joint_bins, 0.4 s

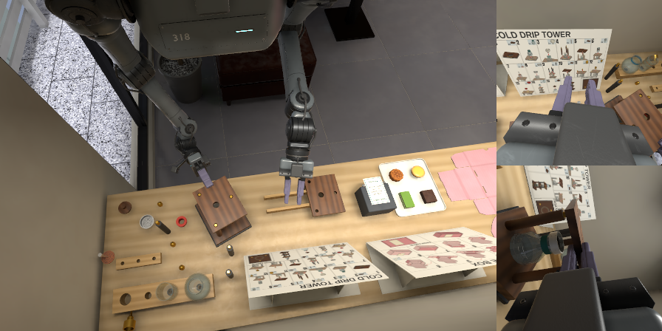R joints -24 5 -39 47 37 63 -67, 204 -92 179, 93 37 0, 0 0 100, 12. L joints -41 -3 -4 124 -8 -30 -10, 358 167 357, 79 -18 -59, -26 -96 -5, 26. Torso joints 747. Base. Camera 604 -8 1164, -42 7 -90, 15 99 0

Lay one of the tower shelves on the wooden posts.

132 123 132 118 126 134 128 0 128 128 128 128 128 128 128 72 128 128 128 128
